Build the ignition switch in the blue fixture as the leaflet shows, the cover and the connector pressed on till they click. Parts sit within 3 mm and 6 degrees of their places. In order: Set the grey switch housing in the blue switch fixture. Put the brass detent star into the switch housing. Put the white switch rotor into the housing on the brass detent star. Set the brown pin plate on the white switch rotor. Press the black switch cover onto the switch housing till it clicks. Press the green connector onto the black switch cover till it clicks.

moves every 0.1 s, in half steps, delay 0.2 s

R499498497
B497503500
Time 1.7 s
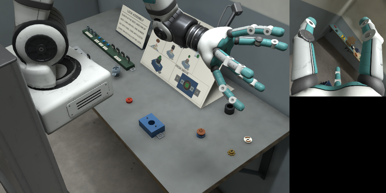C540 R556606391574512434433515428158t500410647i585472647m553573647r447573647l415472647e465507421

B489511500
B481519500
R489496501 B476524500
B479521500
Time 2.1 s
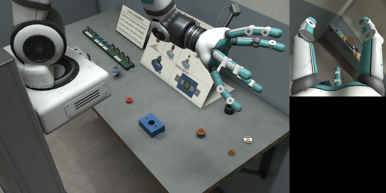C540 R553606391574513434433515428158t500410647i585472647m553573647r447573647l415472647e462507421

B487513500
hold
hold
hold
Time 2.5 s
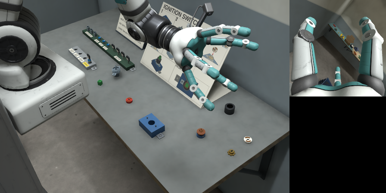C540 R539605392574512434433516427158t500410647i585472647m553573647r447573647l415472647e450507421

R498498499
hold
hold
hold
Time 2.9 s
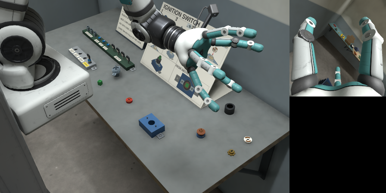C540 R542606392574512434433515428158t500410647i585472647m553573647r447573647l415472647e451507421

hold
hold
R499502497
R498512499e500512500
R498526499e498528499
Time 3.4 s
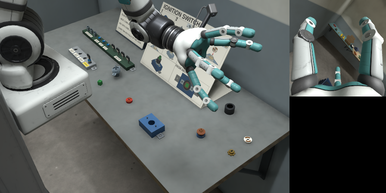C540 R542606392574512434433515428158t500410647i585472647m553573647r447573647l415472647e451507421

R500538500e498540499
R501546498e506546502
R499552497e512548502
R499548497e508544503
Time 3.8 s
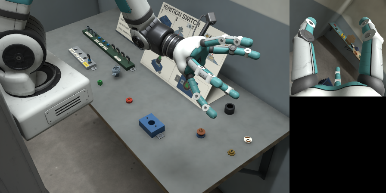C540 R542614392574512434433515428158t500410647i585472647m553573647r447573647l415472647e452515422

R498542499e502542501
R498540499e500540500
R498540499e500540500
R501540498e500540500
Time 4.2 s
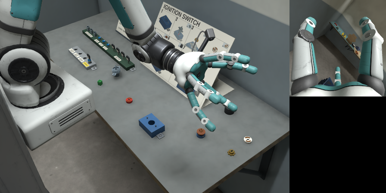C540 R542623392574512434433515428158t500410647i585472647m553573647r447573647l415472647e453522422

R501538498e496540499
R499538497e496540499
R498538499e498540499
R498538499e498540499
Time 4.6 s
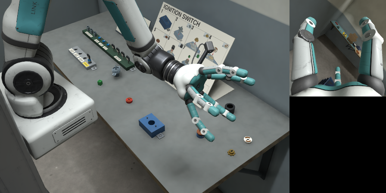C540 R542633392574512434433515428158t500410647i585472647m553573647r447573647l415472647e453533422

R498536499e494540498
R499528497e485536495
R501514498e489520496
hold
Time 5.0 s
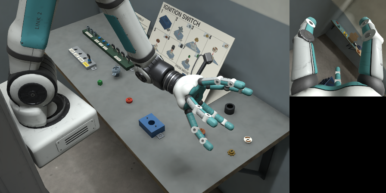C540 R542640392574512434433515428158t500410647i585472647m553573647r447573647l415472647e451542422

hold
hold
R498500499
hold
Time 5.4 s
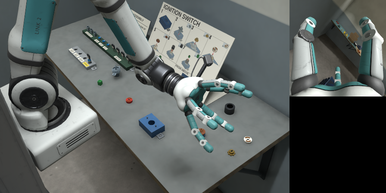C540 R542641392574512434433515428158t500410647i585472647m553573647r447573647l415472647e451542421

R499502502503502497500t500504500i496501500m498497500r502497500l504501500
R501504504508502494500t500507500i493502500m496494500r504494500l507502500
R502508511518504491500t500510500i491503500m494492500r506492500l509503500
R502512518525508487500t500510500i491503500m494492500r506492500l509503500
R503516522529510484500t500509500i490503500m494492500r506492500l510503500
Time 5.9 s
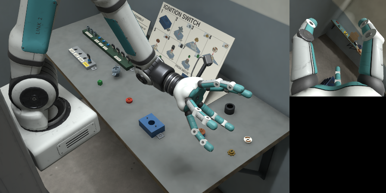C540 R542641393574513434432520429153t500416647i580474647m550568647r450568647l420474647e451542422

R502518526532510481500t500506500i490504500m494491500r506491500l510504500
R500518525532512481500t500505500i490504500m494491500r506491500l510504500
R501516528532512481500t500505500i490503500m494491500r506491500l510503500
R501518528531512483500t500506500i490503500m493491500r507491500l510503500
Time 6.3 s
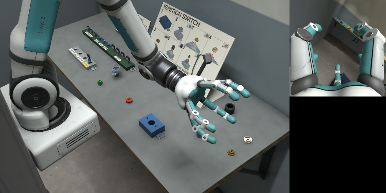C540 R542645397571518432432540439131t500426647i569477647m543559647r457559647l431477647e452543424

R499518529533512484500t500507500i489503500m493491500r507491500l511503500
R496518530534512482500t500508500i489503500m493491500r507491500l511503500
R496518530532512481500t500509500i489504500m493491500r507491500l511504500
R497520533531514483500t500509500i495502500m497496500r503496500l505502500
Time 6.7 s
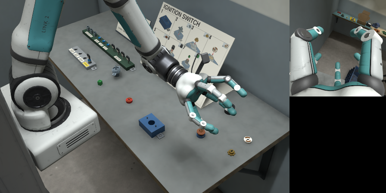C540 R542649404567526431434564460106t500434647i556482647m534547647r466547647l444482647e454544428

R497520535531514483500t500509500i495502500m497496500r503496500l505502500
R495520534531514483500t500509500
R493520533531516483500t500505500
R492520535531516483500t500505500
